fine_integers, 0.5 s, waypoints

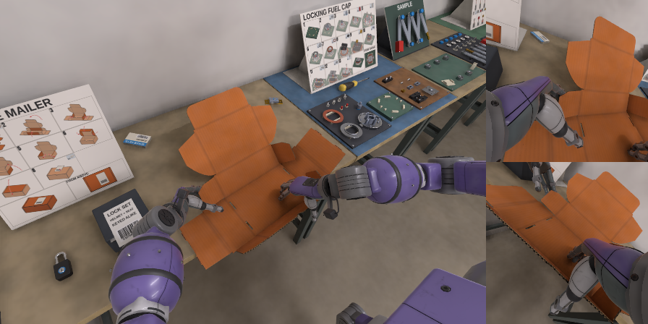R 401 -38 840, -5 -2 -100, 97 23 -5, 96, tips 15 -10 123, 21 104 125, 4 102 126, -13 104 122. L 548 176 876, -16 -79 -59, -95 -4 31, 91, tips 16 4 125, 21 -101 125, 4 -102 125, -12 -100 122. Base. Camera 183 341 1520, 51 -39 -77, -57 -82 3
40067,-3782,84030,-19252,-24457,652,9600,1510,-972,12333,2124,10359,12485,404,10222,12557,-1276,10441,12164,54764,17595,87613,17398,-14353,5420,9052,1552,363,12503,2088,-10142,12518,401,-10235,12510,-1237,-10038,12184,0,0,0

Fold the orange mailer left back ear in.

39442,-3905,82888,-18984,-24204,1227,8227,1524,-948,12341,2122,10331,12445,481,9135,12751,-1271,10456,12161,51668,12337,91712,17384,-14366,5391,5985,1592,-1540,12690,2085,-8894,12781,403,-9606,12583,-1238,-9667,12182,-2,11,0
